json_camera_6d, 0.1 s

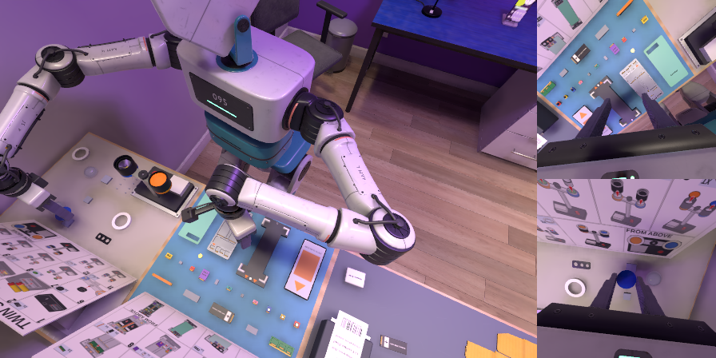R -631 101 805, -3 50 87, -89 -40 21, 44. L -81 139 700, -2 49 87, -52 -75 41, 72. Base. Camera 826, 2 -49 -87
{"right": {"position": [-0.631, 0.101, 0.805], "rotation": [-0.450, 0.767, -0.457, -0.893, -0.401, 0.206], "gripper": 0.044}, "left": {"position": [-0.081, 0.139, 0.700], "rotation": [-0.853, 0.446, -0.271, -0.522, -0.746, 0.414], "gripper": 0.072}, "base": [0.000, 0.000, 0.000]}

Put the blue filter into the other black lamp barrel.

{"right": {"position": [-0.603, 0.066, 0.774], "rotation": [-0.451, 0.771, -0.451, -0.893, -0.399, 0.210], "gripper": 0.039}, "left": {"position": [-0.081, 0.138, 0.700], "rotation": [-0.853, 0.446, -0.272, -0.522, -0.746, 0.414], "gripper": 0.072}, "base": [0.000, 0.000, 0.000]}
